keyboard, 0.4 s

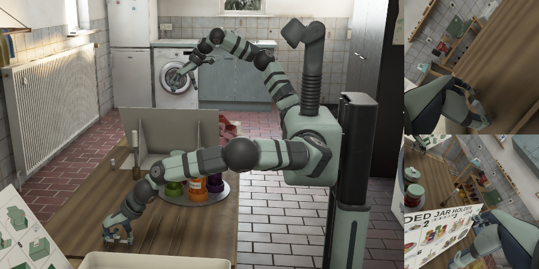R -73 378 1774, 0 100 0, -94 0 -34, 81, tips 13 -10 103, 18 89 104, 3 90 105, -11 90 102. L -247 682 1074, -1 100 -1, 99 0 -15, 41, tips 12 -2 104, 12 -75 105, 5 -37 57, -8 -34 51. Base. Camera 720, 0 31 95, 100 0 0

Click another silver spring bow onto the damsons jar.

L> d3 r17 w4 e2 x16 thumb 1 -18 -4 index 2 18 -6 middle 0 0 -1 ring 0 -1 -2
